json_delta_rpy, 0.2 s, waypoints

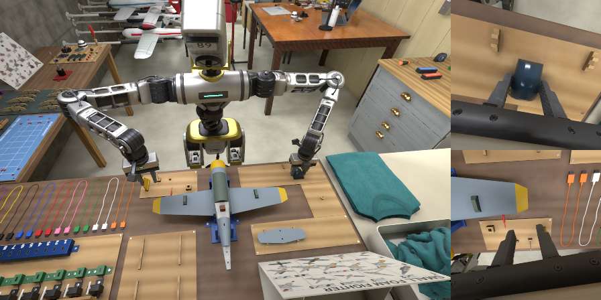R 360 -270 177, 0 0 -100, 18 -98 0, 36. L 267 383 15, -1 0 -100, 2 100 0, 48. Base. Camera 870 -34 851, -69 7 -72, 11 99 0

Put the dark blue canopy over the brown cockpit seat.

{"right": {"position": {"x": -1.0, "y": -0.4, "z": -0.9}, "rotation": {"roll": -0.1, "pitch": -0.5, "yaw": -0.3}}, "left": {"position": {"x": 8.9, "y": -17.7, "z": 49.6}, "rotation": {"roll": -3.4, "pitch": 2.2, "yaw": 9.5}, "grip": 0.40}, "base": {"forward": -0.3, "left": 0.0, "turn_left": 0.0}}
